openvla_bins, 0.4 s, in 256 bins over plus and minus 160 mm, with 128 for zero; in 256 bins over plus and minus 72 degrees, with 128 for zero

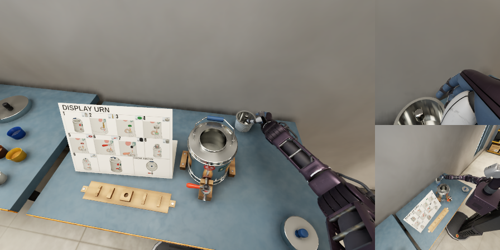R 307 -35 757, -45 -8 89, 81 -46 37, 34, tips 12 7 104, 13 71 105, 5 36 62, -8 33 56, -18 33 50. Base. Camera 676, 0 -63 -78

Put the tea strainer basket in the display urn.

121 124 142 128 128 128 78 128 134 128 128 123 128 128 128 128 128 128 128 128 128 128 128 128 128
